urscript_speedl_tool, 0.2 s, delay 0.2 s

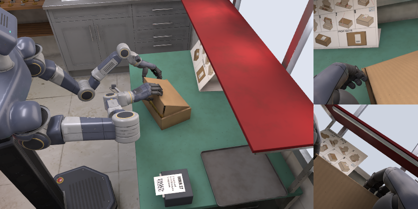R -22 842 890, 63 71 32, 64 -70 32, 43, tips 16 20 124, 21 77 126, 4 78 125, -13 76 122, -27 76 110. L -35 884 1041, 20 91 -36, -86 -1 -50, 80, tips 16 1 124, 21 -93 125, 4 -93 125, -13 -93 122, -27 -95 107. Base. Camera 982, -1 72 70, 100 1 0

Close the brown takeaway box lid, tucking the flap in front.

speedl(in_tool([-0.001, -0.029, -0.017, 0.50, -0.01, 0.01]), a=5) # right
rq_move(136) # right
set_thumb([0.000, 0.000, 0.000]) # right
set_index([0.000, 0.005, 0.000]) # right
set_middle([0.000, 0.000, 0.000]) # right
set_ring([0.000, 0.005, 0.000]) # right
set_little([0.000, 0.006, 0.000]) # right
speedl(in_tool([0.000, 0.000, 0.000, 0.00, 0.00, 0.00]), a=5) # left
rq_move(83) # left
set_thumb([0.000, 0.000, 0.000]) # left
set_index([0.000, 0.000, 0.000]) # left
set_middle([0.000, 0.000, 0.000]) # left
set_ring([0.000, 0.000, 0.000]) # left
set_little([0.000, 0.000, 0.000]) # left
set_base([0.000, 0.000, 0.00])
